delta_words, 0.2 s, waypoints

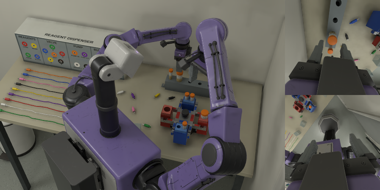R 177 854 845, 0 100 0, 63 0 -78, 94. L 158 1253 1385, 0 100 0, -28 0 -96, 50. Base. Camera 1414, -2 72 69, 100 2 0

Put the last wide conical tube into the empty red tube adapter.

R right 0 L right 1 tipaway 0 B500500500
